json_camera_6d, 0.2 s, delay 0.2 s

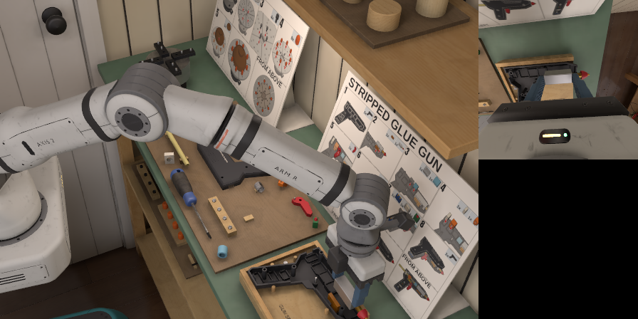R 195 227 1120, 0 72 69, 43 62 -65, 56. Base. Camera 1035, 0 -72 -69
{"arm": {"position": [0.195, 0.227, 1.120], "rotation": [0.904, -0.296, 0.309, 0.428, 0.623, -0.654], "gripper": 0.056}, "base": [0.000, 0.000, 0.000]}

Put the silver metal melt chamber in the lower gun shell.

{"arm": {"position": [0.195, 0.245, 1.136], "rotation": [0.904, -0.298, 0.307, 0.428, 0.629, -0.649], "gripper": 0.046}, "base": [0.000, 0.000, 0.000]}
